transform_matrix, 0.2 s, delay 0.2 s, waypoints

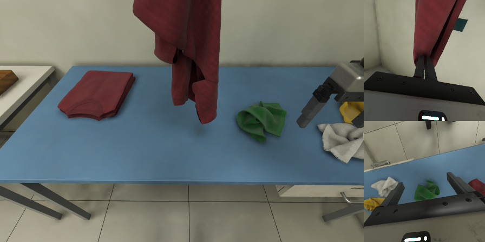R 350 -315 1101, 0 0 -100, 0 100 0, 110. L 510 10 1643, 88 -48 -3, 48 88 -1, 5. Base. Head 0 48. Camera 119 0 1358, 67 0 -74, 0 -100 0
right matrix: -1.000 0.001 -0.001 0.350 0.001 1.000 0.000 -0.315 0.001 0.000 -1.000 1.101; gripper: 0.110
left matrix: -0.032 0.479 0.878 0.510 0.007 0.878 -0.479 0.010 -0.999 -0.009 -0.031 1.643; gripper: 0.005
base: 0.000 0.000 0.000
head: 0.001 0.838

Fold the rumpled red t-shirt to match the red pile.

right matrix: -1.000 0.001 0.000 0.350 0.001 1.000 0.000 -0.315 0.000 0.000 -1.000 1.101
left matrix: 0.076 0.506 0.859 0.505 -0.038 0.863 -0.505 0.011 -0.996 0.006 0.085 1.698; gripper: 0.003
base: 0.000 0.000 -0.001
head: 0.001 0.836
